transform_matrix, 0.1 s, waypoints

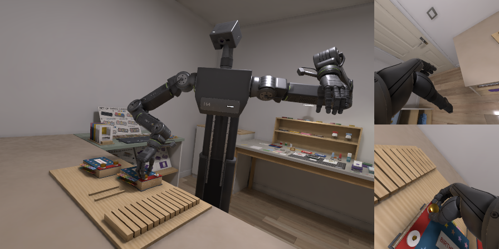R 383 -241 76, 0 1 -100, 96 -28 -1, 21, tips 11 23 104, 20 56 105, 5 58 105, -8 36 47, -18 35 42. L 396 361 419, 0 0 -100, -100 0 0, 81, tips 13 10 103, 18 -89 104, 3 -90 105, -11 -90 102, -24 -88 86. Base. Camera 1102 124 400, -95 -27 -12, -29 95 10
right matrix: 0.280 0.960 -0.004 0.383 0.960 -0.280 0.007 -0.241 0.006 -0.006 -1.000 0.076; gripper: 0.021; thumb: 0.011 0.023 0.104; index: 0.020 0.056 0.105; middle: 0.005 0.058 0.105; ring: -0.008 0.036 0.047; little: -0.018 0.035 0.042
left matrix: 0.000 -1.000 -0.003 0.396 -1.000 0.000 -0.002 0.361 0.002 0.003 -1.000 0.419; gripper: 0.081; thumb: 0.013 0.010 0.103; index: 0.018 -0.089 0.104; middle: 0.003 -0.090 0.105; ring: -0.011 -0.090 0.102; little: -0.024 -0.088 0.086
base: 0.000 0.000 0.000

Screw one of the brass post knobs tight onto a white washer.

right matrix: -0.259 0.966 -0.006 0.381 0.966 0.259 -0.004 -0.242 -0.002 -0.007 -1.000 0.075; gripper: 0.022; thumb: 0.011 0.024 0.104; index: 0.020 0.058 0.105; ring: -0.008 0.035 0.049
left matrix: 0.000 -1.000 -0.001 0.396 -1.000 0.000 0.000 0.361 0.000 0.001 -1.000 0.419
base: 0.000 0.001 0.001
